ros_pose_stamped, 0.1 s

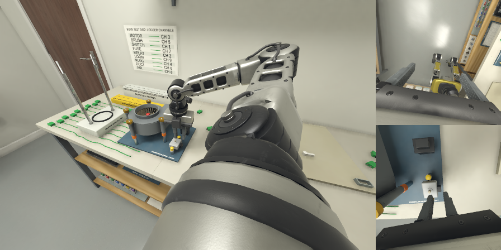R 281 -457 100, 0 0 -100, -98 -19 0, 25. L 299 164 442, 0 0 -100, 0 -100 0, 110. Base. Head -66 38. Camera 75 -79 494, 32 -72 -61, -91 -41 0
right_pose: {position: {x: 0.2808, y: -0.4567, z: 0.1004}, orientation: {x: -0.771, y: 0.636, z: -0.001, w: 0.002}}
right_gripper: {position: 0.0248}
left_pose: {position: {x: 0.2994, y: 0.1644, z: 0.4425}, orientation: {x: 1.000, y: 0.000, z: 0.000, w: 0.000}}
left_gripper: {position: 0.1100}
base: {forward: 0.0000, left: 0.0000, turn_left: 0.000}
head: {pan: -1.153, tilt: 0.662}

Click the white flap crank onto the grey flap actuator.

right_pose: {position: {x: 0.2607, y: -0.4901, z: 0.1142}, orientation: {x: -0.824, y: 0.567, z: 0.000, w: 0.003}}
left_pose: {position: {x: 0.2995, y: 0.1644, z: 0.4423}, orientation: {x: 1.000, y: 0.000, z: 0.000, w: 0.000}}
head: {pan: -1.152, tilt: 0.662}
